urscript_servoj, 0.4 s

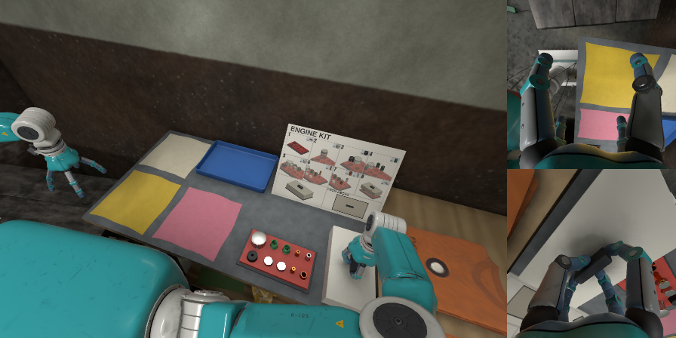R joints 24 118 -47 96 -63 65 87, 311 -637 88, 0 0 -100, 12 99 0, 10, tips 0 -11 123, 34 0 123, 0 12 123, -33 0 122. L joints 99 83 -72 129 -66 90 113, 343 268 203, 0 0 -100, 71 70 0, 126, tips 0 73 123, 73 0 123, 0 -73 123, -73 0 123. Torso joints 361. Base. Camera -24 -373 782, 68 12 -72, 20 -98 3
servoj([0.4146, 2.0624, -0.8207, 1.6753, -1.0927, 1.1273, 1.5207]) # right
rq_move(236) # right
set_thumb([0.000, -0.011, 0.123]) # right
set_index([0.034, 0.000, 0.123]) # right
set_middle([0.000, 0.012, 0.123]) # right
set_ring([-0.033, 0.000, 0.122]) # right
servoj([1.7285, 1.4462, -1.2520, 2.2568, -1.1601, 1.5745, 1.9745]) # left
rq_move(0) # left
set_thumb([0.000, 0.073, 0.123]) # left
set_index([0.073, 0.000, 0.123]) # left
set_middle([0.000, -0.073, 0.123]) # left
set_ring([-0.073, 0.000, 0.123]) # left
set_torso([0.361])
set_base([0.000, 0.000, 0.0000])

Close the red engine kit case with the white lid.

servoj([0.4559, 2.1221, -0.7997, 1.6811, -1.0486, 1.1958, 1.3189]) # right
rq_move(255) # right
set_thumb([0.000, 0.011, 0.108]) # right
set_index([0.002, 0.000, 0.109]) # right
set_middle([0.000, -0.017, 0.100]) # right
set_ring([-0.002, 0.000, 0.109]) # right
servoj([1.7279, 1.4476, -1.2519, 2.2576, -1.1602, 1.5738, 1.9737]) # left
